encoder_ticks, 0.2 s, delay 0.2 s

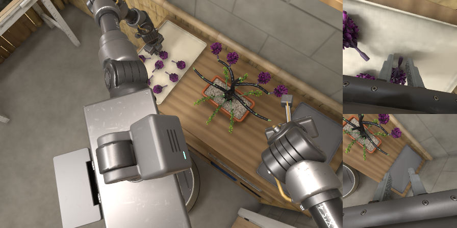R joints 133 10 -102 120 -60 1 114, 479 8 1293, 47 28 -84, 88 -6 48, 36. L joints -27 78 -29 85 -23 -12 26, 216 667 768, 14 11 -98, 79 58 18, 27. Torso joints 859. Base. Camera 136 -67 1983, 4 28 -96, 96 -27 -4
3563,2163,890,3416,1365,2063,3348,36,1735,2931,1719,3020,1781,1910,2348,27,859,0,0,2048

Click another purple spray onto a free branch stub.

3563,2164,890,3416,1365,2063,3348,36,1738,2930,1719,3019,1779,1910,2347,0,859,0,0,2048
